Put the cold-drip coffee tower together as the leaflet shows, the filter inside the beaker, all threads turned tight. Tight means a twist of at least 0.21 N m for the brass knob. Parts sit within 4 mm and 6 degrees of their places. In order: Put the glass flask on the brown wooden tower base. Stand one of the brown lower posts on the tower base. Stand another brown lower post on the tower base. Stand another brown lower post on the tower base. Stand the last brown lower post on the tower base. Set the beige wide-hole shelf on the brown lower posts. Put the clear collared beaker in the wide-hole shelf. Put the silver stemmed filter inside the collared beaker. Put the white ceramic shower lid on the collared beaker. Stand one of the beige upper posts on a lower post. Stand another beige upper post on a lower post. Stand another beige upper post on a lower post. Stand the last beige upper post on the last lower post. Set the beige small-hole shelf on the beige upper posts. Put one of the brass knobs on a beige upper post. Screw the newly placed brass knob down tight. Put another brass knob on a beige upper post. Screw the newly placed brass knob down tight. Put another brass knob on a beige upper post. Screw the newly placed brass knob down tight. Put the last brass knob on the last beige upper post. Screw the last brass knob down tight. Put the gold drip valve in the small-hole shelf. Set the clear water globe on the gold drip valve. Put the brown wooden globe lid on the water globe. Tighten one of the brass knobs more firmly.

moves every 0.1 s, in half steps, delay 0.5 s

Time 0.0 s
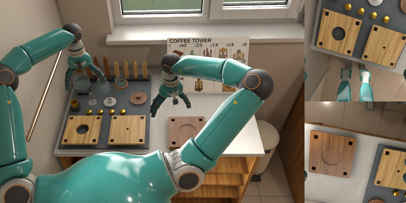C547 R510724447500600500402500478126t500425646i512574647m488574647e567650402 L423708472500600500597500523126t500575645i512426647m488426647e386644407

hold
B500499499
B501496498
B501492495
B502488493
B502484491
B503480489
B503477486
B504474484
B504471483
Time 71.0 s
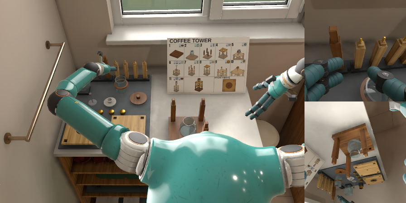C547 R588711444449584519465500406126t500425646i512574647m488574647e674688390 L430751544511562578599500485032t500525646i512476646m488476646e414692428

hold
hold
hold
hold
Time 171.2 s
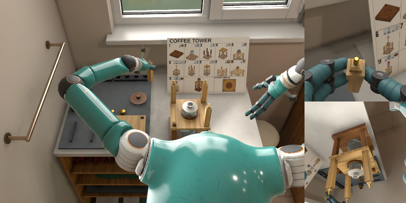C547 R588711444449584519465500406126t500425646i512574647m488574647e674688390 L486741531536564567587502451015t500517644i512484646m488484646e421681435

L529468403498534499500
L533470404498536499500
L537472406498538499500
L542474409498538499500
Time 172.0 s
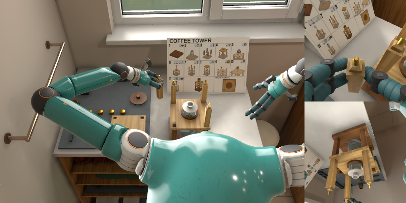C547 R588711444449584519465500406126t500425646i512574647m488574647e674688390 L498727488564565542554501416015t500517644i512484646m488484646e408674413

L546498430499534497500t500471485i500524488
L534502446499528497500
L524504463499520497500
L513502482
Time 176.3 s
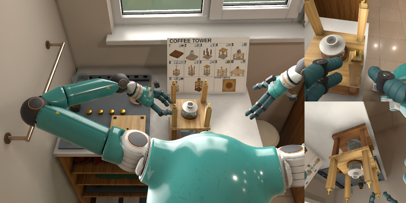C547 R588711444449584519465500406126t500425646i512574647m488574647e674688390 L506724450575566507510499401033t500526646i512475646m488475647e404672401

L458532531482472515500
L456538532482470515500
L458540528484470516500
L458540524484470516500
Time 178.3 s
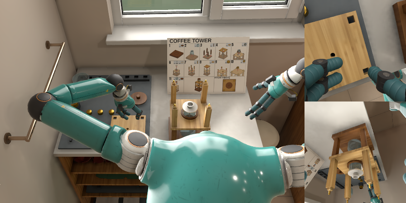C547 R588711444449584519465500406126t500425646i512574647m488574647e674688390 L465759466518598509594485468033t500526646i512475646m488475647e406676410

L496518502494484506500
L499510502
L500502500499498502500
L500500500
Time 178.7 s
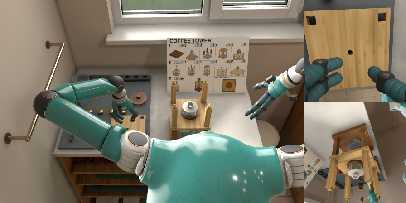C547 R588711444449584519465500406126t500425646i512574647m488574647e674688390 L459766468507600503599494490033t500526646i512475646m488475647e408679415

hold
Lt500501500i500499500m500499500
Lt500512502i500488502m500488502
Lt500539500i500462501m500462501
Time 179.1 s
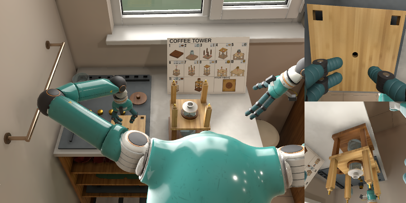C547 R588711444449584519465500406126t500425646i512574647m488574647e674688390 L458769469503600500600497499033t500526646i512475646m488475647e409681419

Lt500561490i500444494m500445494
Lt500561479i500441484m500441484
Lt500540480i500456480m500456480
Lt500520486i500474484m500474484
Lt500510493i500488492
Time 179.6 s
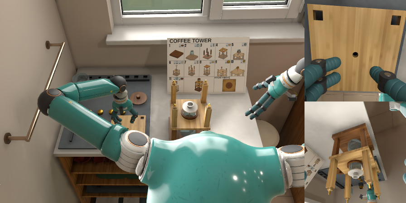C547 R588711444449584519465500406126t500425646i512574647m488574647e674688390 L458769469503600500600497499046t500532647i512469648m488469648e409681419

Lt500506495
Lt500502497
L500508500e501496503
L500526500t500501499e504502509
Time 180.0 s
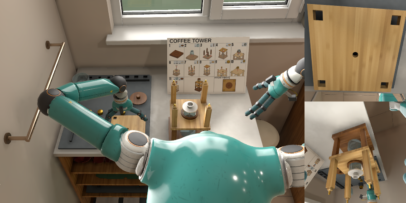C547 R588711444449584519465500406126t500425646i512574647m488574647e674688390 L458769469503600500600497499126t500593633i512405634m488405634e409681419

L501542503
L501550505
L501556503500502500500
L502550501
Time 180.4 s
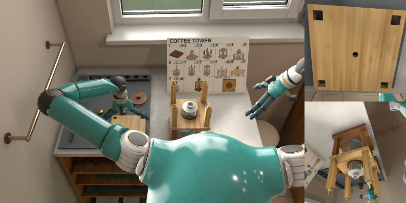C547 R588711444449584519465500406126t500425646i512574647m488574647e674688390 L458770469503600500600497499126t500601626i512397629m488400630e409681419

L502544501
L500538500
L500530500
L500514500
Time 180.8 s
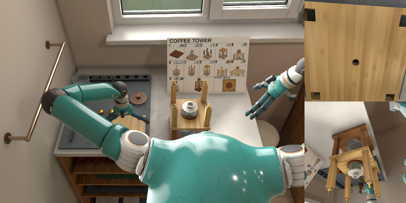C547 R588711444449584519465500406126t500425646i512574647m488574647e674688390 L458779470503600500600497499126t500602626i512398629m488400630e411684422

L500504500
hold
Lt500493506i500508505m500508505
Lt500488510i500513508m500513508
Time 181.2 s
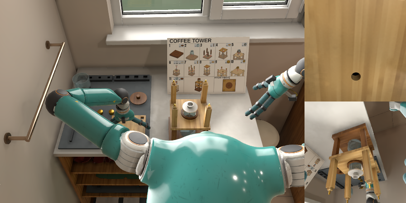C547 R588711444449584519465500406126t500425646i512574647m488574647e674688390 L458788470503600500600497498126t500602626i512398629m488400630e412689425

Lt500488510i500512507m500513508
Lt500491507i500498498m500499499
Lt500492504i500501501m500503502
Lt500483509i500510506m500512507
Lt500474512i500522512m500524512
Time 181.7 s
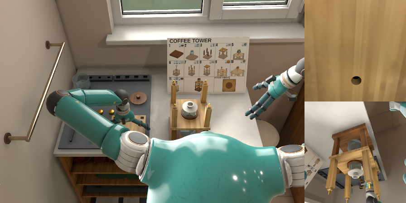C547 R588711444449584519465500406126t500425646i512574647m488574647e674688390 L458789470503600500600497498126t500599628i512402632m488403632e412690426

hold
Lt500474512i500521511m500524511
Li500520510
Lt500473512m500522510
hold
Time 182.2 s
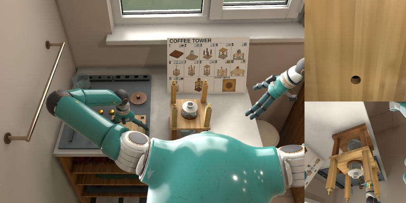C547 R589711444449584519465500406126t500425646i512574647m488574647e674688390 L458789470503600500600497498126t500593633i512406634m488406634e412690426

hold
L501500498
L501498498
L500494500
L499492502
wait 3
L500484500
L501468498
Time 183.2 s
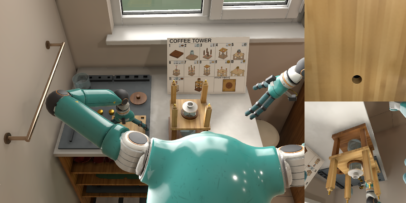C547 R588711444449584519465500406126t500425646i512574647m488574647e674688390 L458789469503600500600497498126t500593633i512408635m488409635e412690426

L503456499
L506450501499500497500
L508448502498502496500
L513446501498502496500
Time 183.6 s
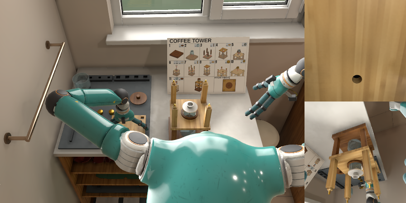C547 R588711444449584519465500406126t500425646i512574647m488574647e674688390 L458788470503600500600497498126t500593633i512408635m488409635e412689425

L518444501
L520440502497500498500e506474501
L522438502498502496500
L524438503
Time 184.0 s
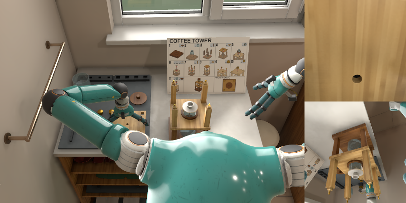C547 R588711444449584519465500406126t500425646i512574647m488574647e674688390 L459778470504600500600496498126t500593633i512408635m488409635e411686423

L527436502498500499500
L530434501497500498500
L531430502
L531430502499502497500t500474512m500522510
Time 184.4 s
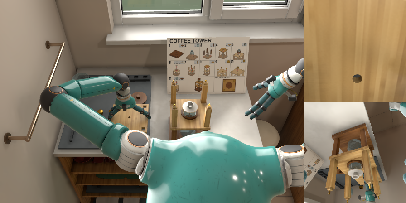C547 R588711444449584519465500406126t500425646i512574647m488574647e674688390 L463766470506600498600494498126t500593633i512409635m488409635e411681422

L532428500
L534430501t500473512i500520509m500523510
L537434501t500511497i500495499m500491498
L538436499e521472515
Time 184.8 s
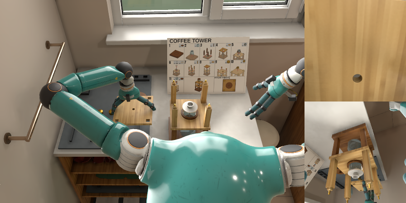C547 R588711444449584519465500406126t500425646i512574647m488574647e674688391 L469752471508600497600492497126t500593633i512409636m488410635e412677422

L524460498e514480508
Li500496498
L500502500498500499500
hold
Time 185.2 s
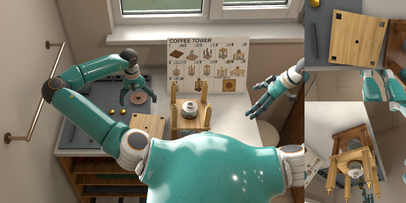C547 R588711444449584519465500406126t500425646i512574647m488574647e674688391 L476736471509600497600491496122t500568645i512427644m488431645e414673424

hold
L500508500500492500500t500503498i500497498m500497498
L498516499501484503500t500511491i500488492m500488492
L497524498501476505500t500516486i500482488m500482488
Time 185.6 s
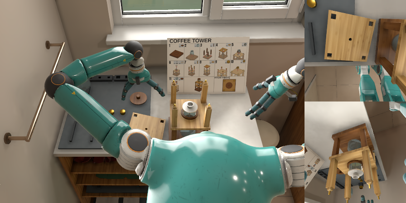C547 R588711444449584519465500406126t500425646i512574647m488574647e674688390 L480729471509600497600491496126t500585640i512417641m488416641e417669426

L498530496501470505500
L499534497501466505500t500508493
L500534500501464505500
L501534498501464505500
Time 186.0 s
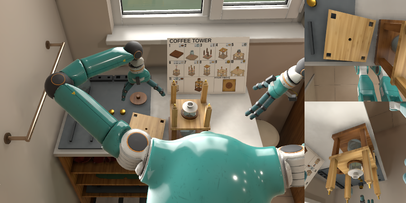C547 R588711444449584519465500406126t500425646i512574647m488574647e674688390 L480730471509600497600491500126t500587639i512415640m488415640e417669426

L501534498501466505500
L503534499501466505500
L504536500501464505500
L505536499503464506500
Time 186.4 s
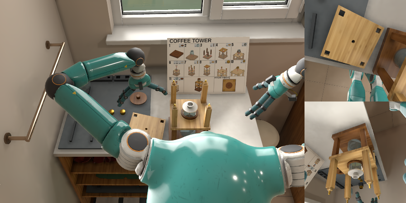C547 R588711444449584519465500406126t500425646i512574647m488574647e674688390 L480737471505600500597495523126t500601626i512398629m488398629e417671427

L507534500503466506500e513504517
L507534500502466504500e513506517
L507534500502466504500e513508517
L505536499503464506500
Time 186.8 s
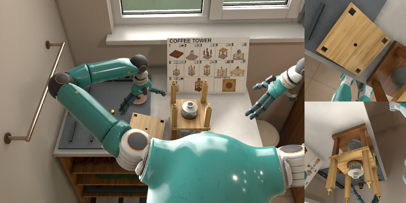C547 R588711444449584519465500406126t500425646i512574647m488574647e674688390 L480744470501600501588499548126t500602626i512398629m488398629e418673429

R500500500 L505534499503464506500
L506536497501466505500
L505536499502466504500
L505536499504466505500
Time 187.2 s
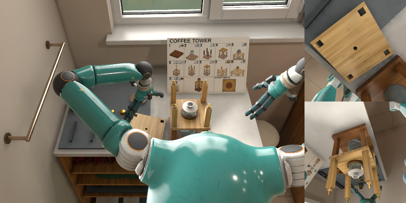C547 R588711444449584519465500406126t500425646i512574647m488574647e674688390 L482752470496600503572501569126t500602626i512398629m488398629e421674433

L504536498503466506500
L505534496503466506500
L504532498502468504500
L503526499502476504500
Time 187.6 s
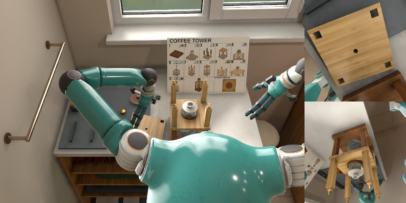C547 R588711444449584519465500406126t500425646i512574647m488574647e674688390 L483760470491600503551502586126t500602626i512398629m488398629e424677437

L503518499501482503500
L501508498
hold
hold
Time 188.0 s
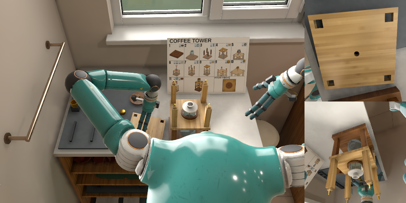C547 R588711444449584519465500406126t500425646i512574647m488574647e674688390 L484768469486599502527502596126t500602626i512398629m488398629e428681441

hold
hold
hold
L501500498
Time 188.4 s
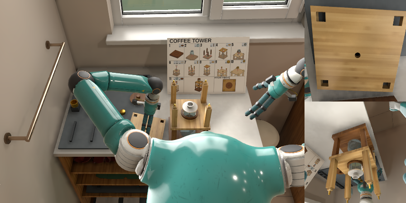C547 R588711444449584519465500406126t500425646i512574647m488574647e674688390 L484771469484599501516502599126t500602626i512398629m488398629e430684443

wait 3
L498520503502500501500
L494540506503500499500e504514505
L492554505
L491554507503500499500
L491552504
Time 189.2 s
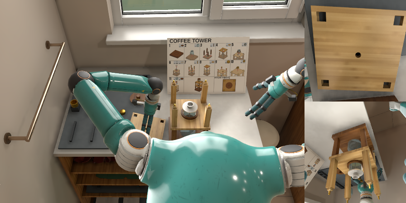C547 R588711444449584519465500406126t500425646i512574647m488574647e674688390 L484771469484599501517502599126t500602626i512398629m488398629e430684443

L494544503
L495540501
L495534501
L496520502
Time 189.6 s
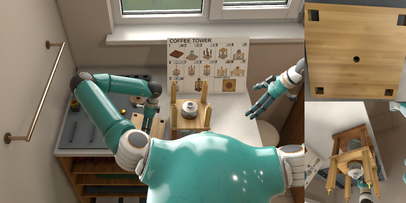C547 R588711444449584519465500406126t500425646i512574647m488574647e674688390 L483778470484599502517501599126t500602626i512398629m488398629e430687444

hold
hold
Lt500496504i500505503m500505503
Lt500488510i500513508m500513508
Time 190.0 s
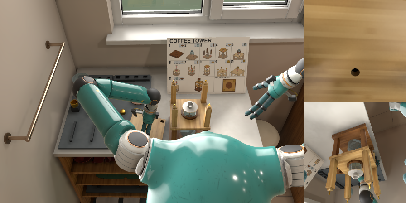C547 R588711444449584519465500406126t500425646i512574647m488574647e674688390 L481788470484599503517500599126t500602626i512398629m488398629e431693445

Lt500488510i500513508m500513508
Lt500487510i500499500m500499499
Lt500494503i500503502m500502501
Lt500485508i500512507m500511507
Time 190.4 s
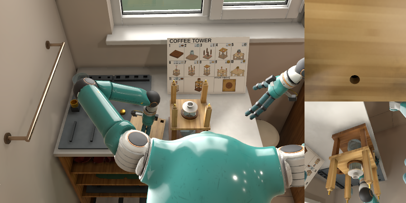C547 R588711444449584519465500406126t500425646i512574647m488574647e674688390 L481791471484599503517500599126t500602626i512398629m488398629e431694445

Lt500477510i500524512m500522512
Lt500475511i500523512m500522512
Lt500474512i500523511m500523511
hold
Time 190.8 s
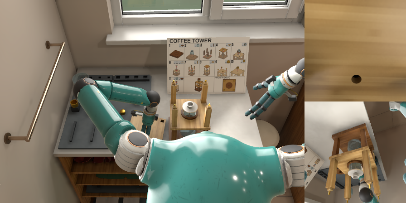C547 R588711444449584519465500406126t500425646i512574647m488574647e674688390 L481791471485599503517499599126t500594634i512404633m488404633e431694445

hold
Lt500473512m500520510
hold
hold
L500500500
L500498500
L500494500
L499492502
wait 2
L497508498497498501500t500471512i500520508m500520508
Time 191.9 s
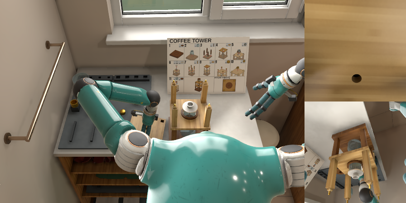C547 R588711444449584519465500406126t500425646i512574647m488574647e674688390 L481790471485599503517500599126t500593633i512408635m488408635e431694445

Lt500473511i500518507m500518507
Lt500472511
Lt500471511
L496516500t500471510i500519507m500519507
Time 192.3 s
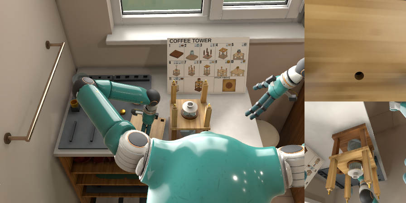C547 R589711444449584519465500406126t500425646i512574647m488574647e674688390 L482788471485599505517498598126t500587637i512416639m488415639e430693445

L493522500t500471510i500520508m500519508
L494524499t500470511i500522509m500521509
Lt500477510i500514507m500514507
Lt500482508i500509505m500509504
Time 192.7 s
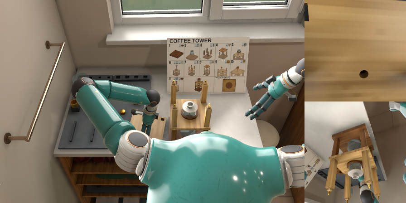C547 R589711444449584519465500406126t500425646i512574647m488574647e674688390 L482787471486599506517496598126t500582640i512420641m488420641e430692444

Lt500486506i500506503m500506503
Lt500487505i500505502m500504502
Lt500496502i500497499m500496499
Lt500511492i500483490m500482490
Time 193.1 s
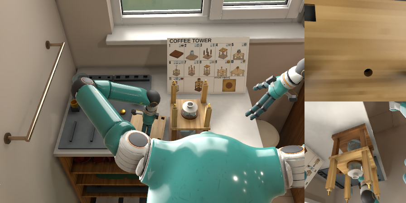C547 R589711444449584519465500406126t500425646i512574647m488574647e674688390 L482787471486599508517494598126t500581642i512426645m488425645e430692444

Lt500520484i500474483m500474483
Lt500520483i500477484m500475482
Lt500513487i500486490m500481485
Lt500507492m500493494
Lm500498499
L498502499
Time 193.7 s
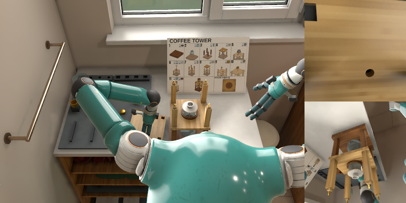C547 R589712444449584519465500406126t500425646i512574647m488574647e674688390 L482788471486599507517495598126t500584640i512421644m488421644e430693444

L498494499t500506494
L498486499
Lt500504495m500501500
L500498500t500502498
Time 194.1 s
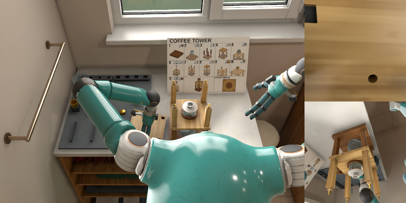C547 R588711444449584519465500406126t500425646i512574647m488574647e674688390 L481790471485599504517498599126t500601626i512398629m488397628e430694445

Lt500501499
hold
Lt500501499
hold
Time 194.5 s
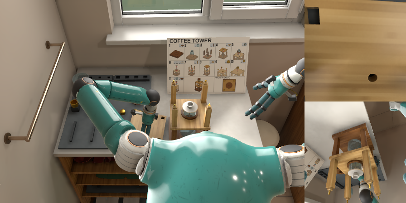C547 R588711444449584519465500406126t500425646i512574647m488574647e674688390 L481788471485599503516499599126t500601626i512398629m488397628e430693445

L501504505
L504508516498500499500
L506512522497500501500
L506514522497500501500
L504510516
hold
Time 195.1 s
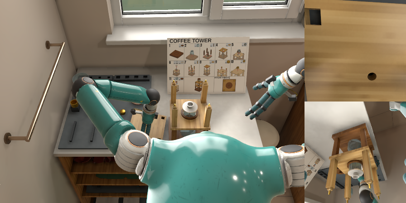C547 R588711444449584519465500406126t500425646i512574647m488574647e674688390 L481788471485599503516500599126t500601626i512398629m488400630e430693444

hold
Lt500496504i500505503m500505503
Lt500488510i500513508m500513508
Lt500488510i500513508m500513508
